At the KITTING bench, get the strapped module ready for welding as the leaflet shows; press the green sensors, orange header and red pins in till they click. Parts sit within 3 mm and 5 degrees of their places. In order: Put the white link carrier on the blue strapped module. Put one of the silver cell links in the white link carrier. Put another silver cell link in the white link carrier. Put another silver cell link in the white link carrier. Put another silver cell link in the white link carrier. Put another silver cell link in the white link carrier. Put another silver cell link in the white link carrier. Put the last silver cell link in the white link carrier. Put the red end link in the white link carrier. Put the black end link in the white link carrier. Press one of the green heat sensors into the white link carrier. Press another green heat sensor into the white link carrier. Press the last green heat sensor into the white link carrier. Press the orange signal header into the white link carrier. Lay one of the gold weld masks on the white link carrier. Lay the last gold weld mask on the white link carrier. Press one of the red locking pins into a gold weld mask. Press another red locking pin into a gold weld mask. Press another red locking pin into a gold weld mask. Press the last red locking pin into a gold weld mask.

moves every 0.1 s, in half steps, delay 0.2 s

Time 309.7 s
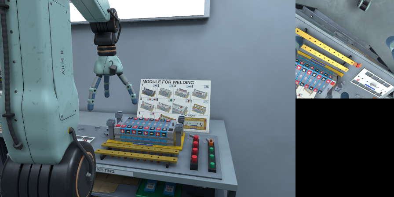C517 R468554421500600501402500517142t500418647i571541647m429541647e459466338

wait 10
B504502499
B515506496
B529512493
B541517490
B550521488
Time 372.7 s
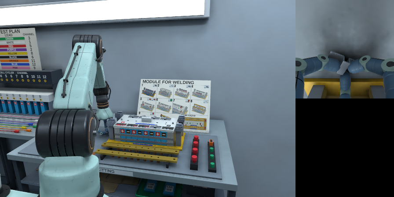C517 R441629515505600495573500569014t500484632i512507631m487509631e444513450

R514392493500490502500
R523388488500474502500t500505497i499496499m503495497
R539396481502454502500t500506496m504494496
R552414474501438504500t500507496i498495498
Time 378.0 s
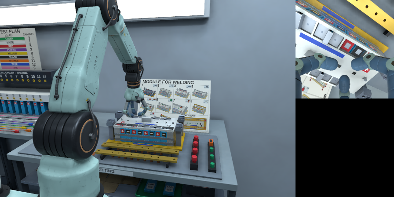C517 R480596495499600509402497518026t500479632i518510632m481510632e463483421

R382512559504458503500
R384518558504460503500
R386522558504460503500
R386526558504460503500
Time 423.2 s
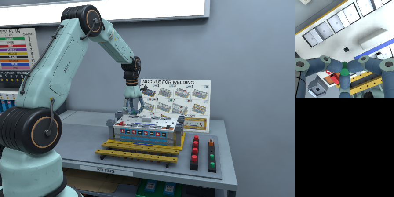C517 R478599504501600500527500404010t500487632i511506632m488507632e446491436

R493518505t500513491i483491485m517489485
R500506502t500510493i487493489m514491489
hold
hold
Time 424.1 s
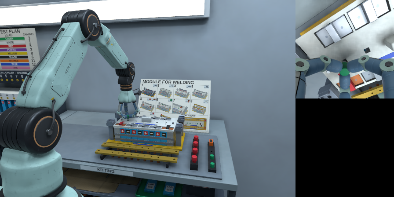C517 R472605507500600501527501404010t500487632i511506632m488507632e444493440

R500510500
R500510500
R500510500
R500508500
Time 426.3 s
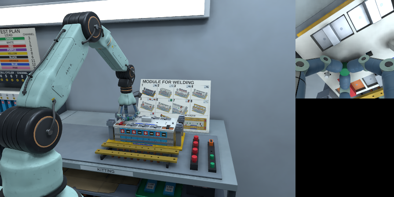C517 R472607507500600500527500404010t500487632i511506632m488507632e444495441

Rt500503499i496498498m504498498
Rt500499500i501500500m499500500
Rt500497500i503502500m497502500
Rt500495499i504502499m496502499
hold
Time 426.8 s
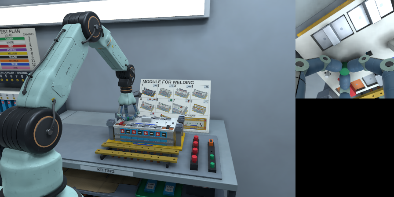C517 R472607507500600500527500404013t500486633i512507632m487508633e444495441

Rt500497500i503502500m498501500
Ri502501501
R500498500t500499501
R500486500
R507470495500498500500t500497500i503502500m497502500
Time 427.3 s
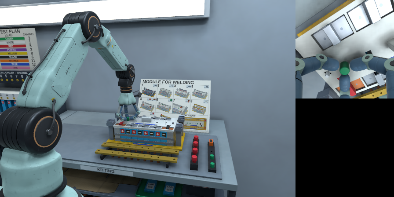C517 R472607507500600500527500404021t500481632i516509632m484509632e444495441

R533458478500486500500t500497500
R564456458500472502500
R587464443500460502500
R599476435500452500500
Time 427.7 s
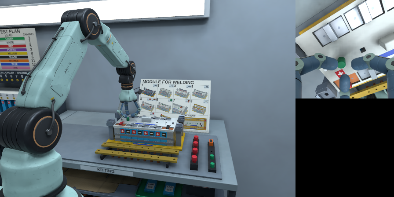C517 R475602505501600500532500405026t500479632i518510632m482510632e444492438

R604486432498448500500
R604492430498446500500
R604498430500446500500
R606502430500446500500
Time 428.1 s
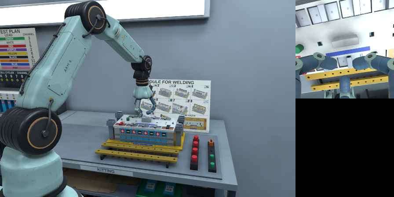C517 R496595491500600500561500421028t500478632i519511632m481511632e452489430

R604506432498448500500
R606510430498446500500
R606514430500446500500
R604520432500448500500
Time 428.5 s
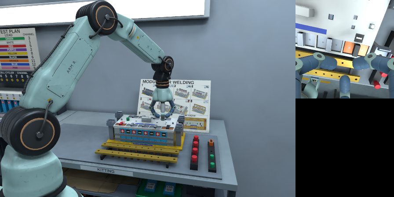C517 R519596476500600500587500451028t500478632i519511632m481511632e462490425

R602528431500448500500
R599534435500448500500
R597544436500450500500
R592556439500454498500
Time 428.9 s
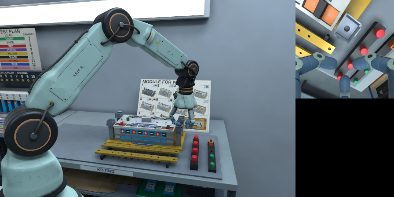C517 R541600460499600500599501489028t500478632i519511632m481511632e475497421

R574568450500466498500
R557574463498476498500
R533562480498488498500
R512542492500496498500
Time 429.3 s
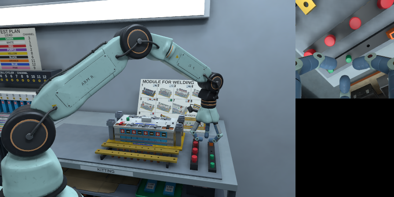C517 R561612447499600499598501522028t500478632i519511632m481511632e489510418

R502522498
hold
hold
hold
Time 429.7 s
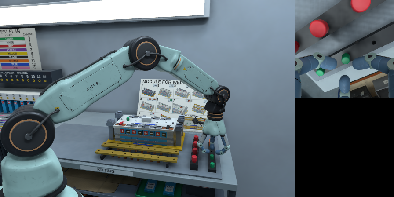C517 R565621444500600499596501527028t500478632i519511632m481511632e494517417

R500514502
R500526502
R500532502
R500528502
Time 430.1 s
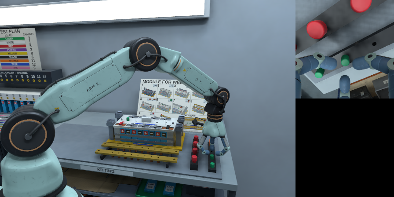C517 R565624444500600499596500527028t500478632i519511632m481511632e494517418

R500518500
hold
hold
Rt500506500i496498500m504498500
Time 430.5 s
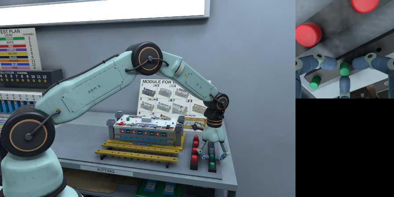C517 R565628445500600499596500527028t500478632i519511632m481511632e495521418

hold
Rm504498500
Rt500504500i496498500m504498500
Rt500503500i496498500m504497500
Rt500504500i496498500
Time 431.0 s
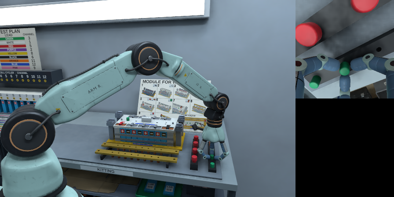C517 R565628445500600499596500527020t500483632i516509632m484509632e495520418

Rt500499500i496497500m504497500
Rt500499500i500499500m500499500
Rt500506496i493496495m507496495
Rt500513492i486492488m514492488
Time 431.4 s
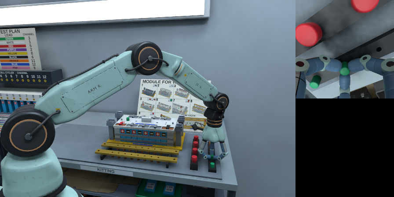C517 R565628445500600499596500527013t500486633i512507633m488507633e495520418

Rt500516489i481489483m519489483
hold
Rt500514490
hold
hold
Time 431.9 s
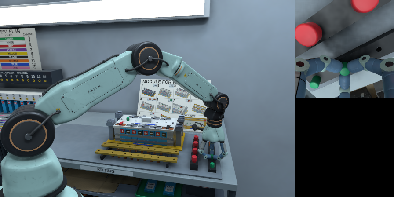C517 R565628445500600499596500527010t500487632i511507632m489507632e495520418

R500486500
R498466502
R486438509
R471418521
R450410537
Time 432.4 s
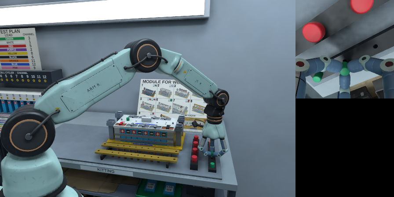C517 R565623445500600499596500527010t500487632i511507632m489507632e494518418

R431416549
R418428559
R412438561
R409450565
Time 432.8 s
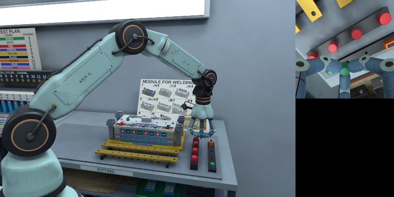C517 R553605454501600499596499527010t500487632i511507632m489507632e484505419

R407458566
R404464568
R401470572
R402478570
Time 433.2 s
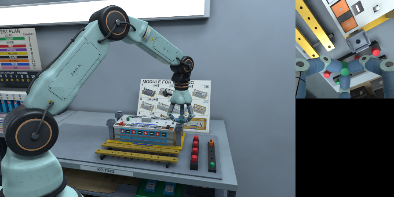C517 R532594468501600499596500527010t500487632i511507632m489507632e470494423

R401484572
R399490573
R399498571
R402510570
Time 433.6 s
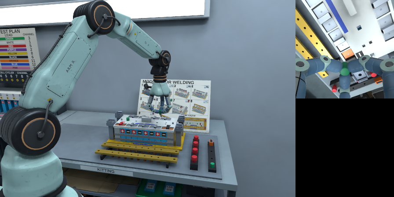C517 R511590484500600499596500527010t500487632i511507632m489507632e458489427

R404524568
R418546559502500500500
R438560544
R466554526
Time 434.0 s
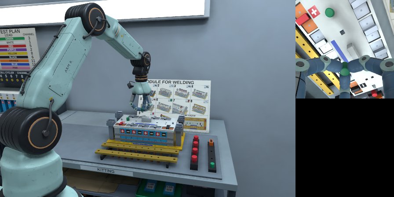C517 R490593499500600499596500527010t500487632i511507632m489507632e450490433

R488540510
R498522500
hold
hold
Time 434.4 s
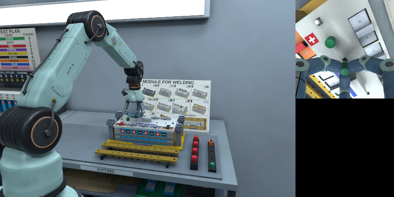C517 R483604504500600499596500527010t500487632i511507632m489507632e448494439

hold
hold
R500504500
R500508500
R500512500
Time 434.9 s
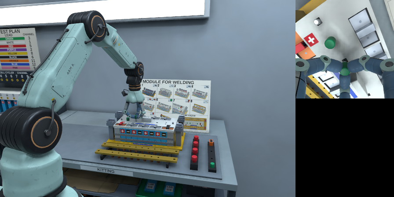C517 R483604504500600500596500527010t500487632i511507632m489507632e448495439

R502512500
R500512500
R500510500
R500510500
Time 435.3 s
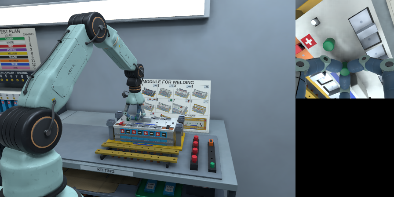C517 R483606504500600500596500527010t500487632i511507632m489507632e449496440

R500512500
R500514500
R500520500
R500524500
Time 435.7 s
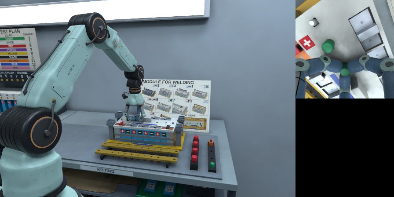C517 R483608504500600500596500527010t500487632i512507631m489507631e449496440

R500526500
R500500502
hold
hold
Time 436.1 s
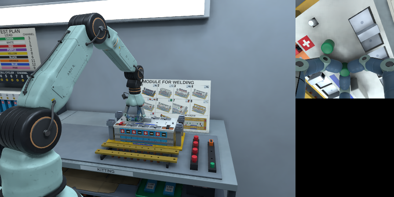C517 R483608504500600501596500527011t500487631i512507631m489507631e449496441

R500502500
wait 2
R500498500
R500496500
hold
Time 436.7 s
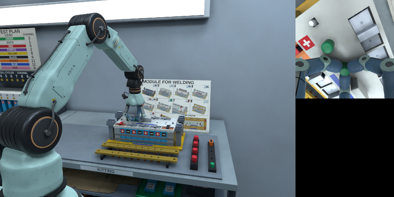C517 R483608504500600500596500527010t500487632i511507632m489507632e449496440

R500496500
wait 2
Rt500511492i486492488m515491488
Rt500504498i495497497m505497497
Rt500499500i501500500m499500500
Rt500497500i503502500m497502500
Rt500495500i504502500m496502500
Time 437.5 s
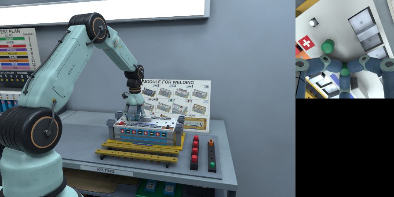C517 R483607504500600500596500527010t500487632i511507632m489507632e449496440

hold
Ri502501500m498501500
Rt500499500m498501500
R500498500t500499500i501501500
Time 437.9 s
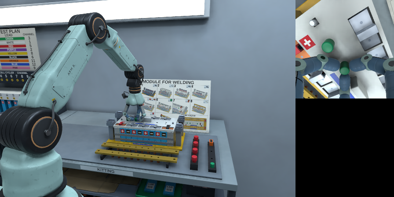C517 R483607504500600500596500527019t500482632i515509632m485509632e449496440

R500486498
R505470495t500496501i504502501m497502501
R525456477500498500500t500497500
R548450455
R569462435500496500500t500499500
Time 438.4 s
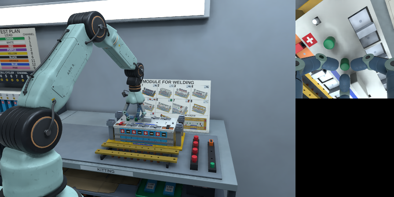C517 R484604504500600500596500527023t500480632i517510632m483510632e449495439

R583476423
R588488420498496500500
R588494418498496500500
R588500418500496500500
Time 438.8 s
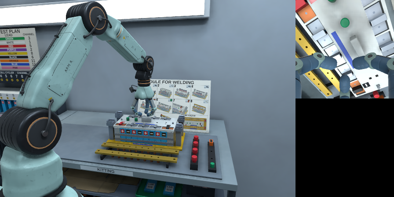C517 R498596491500600501596500529028t500478633i520511633m481511633e452489430

R588506418500494500500
R589512416
R588514418498496500500
R588520420498496500500
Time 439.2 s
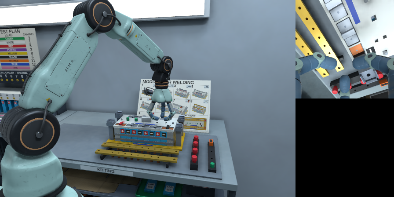C517 R517595472500600501594500533029t500477633i520511633m481511633e460488423

R588524420498496498500
R586530420500496498500
R586536420500496500500
R583544425500496500500
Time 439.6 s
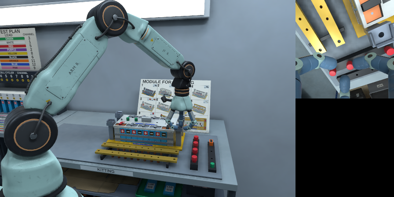C517 R536600454500600500593500536029t500477633i520511633m481511633e471492418

R578552428498496498500
R566562438498496498500
R553568452
R532560472
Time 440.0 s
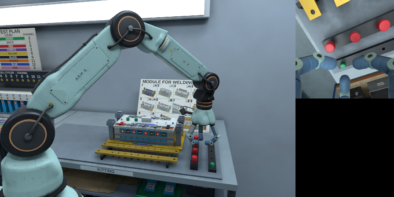C517 R554609437499600500592501539029t500477633i520511633m481511633e484501413

R512540490
R500520498
hold
hold
